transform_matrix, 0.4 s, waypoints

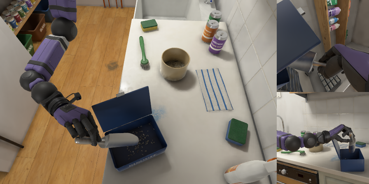R 618 188 216, 67 54 -50, 5 64 76, 10, tips 15 34 122, 23 58 122, 6 59 123, -8 29 64, -17 31 57. Base. Camera 749 343 710, -53 -7 -85, -10 99 -3
matrix: -0.739 0.052 0.672 0.618 0.539 0.643 0.543 0.188 -0.404 0.764 -0.504 0.216; gripper: 0.010; thumb: 0.015 0.034 0.122; index: 0.023 0.058 0.122; middle: 0.006 0.059 0.123; ring: -0.008 0.029 0.064; little: -0.017 0.031 0.057
base: 0.000 0.000 0.000

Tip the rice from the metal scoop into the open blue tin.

matrix: -0.701 0.319 0.638 0.626 0.661 0.627 0.412 0.187 -0.269 0.711 -0.650 0.251; gripper: 0.000; thumb: 0.018 0.054 0.114; index: 0.021 0.047 0.118; middle: 0.006 0.050 0.119; ring: -0.008 0.029 0.063; little: -0.016 0.030 0.058
